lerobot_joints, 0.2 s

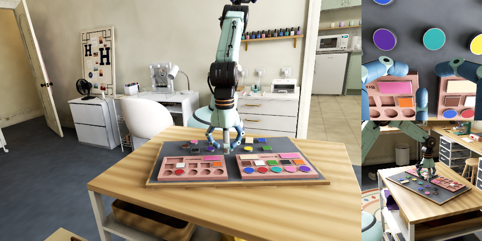R joints 78 33 91 11 54 -74, 101 -534 37, 0 0 -100, 98 -18 0, 40, tips 0 -29 132, 24 14 133, -24 14 132. Torso joints 235. Base. Camera 287 -1187 384, -44 84 -33, 89 44 -9
{"j1.pos": 77.8, "j2.pos": 33.3, "j3.pos": 90.6, "j4.pos": 11.4, "j5.pos": 54.4, "j6.pos": -74.0, "grip.pos": 28, "thumb_x.pos": 0.0, "thumb_y.pos": -28.7, "thumb_z.pos": 132.5, "index_x.pos": 24.0, "index_y.pos": 14.3, "index_z.pos": 133.0, "middle_x.pos": -23.7, "middle_y.pos": 13.6, "middle_z.pos": 132.3, "t1.pos": 235.3, "forward.pos": 0.0, "left.pos": 0.0, "turn_left.pos": 0.0}

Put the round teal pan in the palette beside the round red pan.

{"j1.pos": 76.6, "j2.pos": 28.7, "j3.pos": 99.5, "j4.pos": 12.0, "j5.pos": 50.0, "j6.pos": -72.8, "grip.pos": 28, "thumb_x.pos": 0.0, "thumb_y.pos": -27.7, "thumb_z.pos": 132.5, "index_x.pos": 24.0, "index_y.pos": 14.4, "index_z.pos": 132.9, "middle_x.pos": -23.8, "middle_y.pos": 13.8, "middle_z.pos": 132.3, "t1.pos": 235.2, "forward.pos": 0.0, "left.pos": 0.1, "turn_left.pos": 0.0}
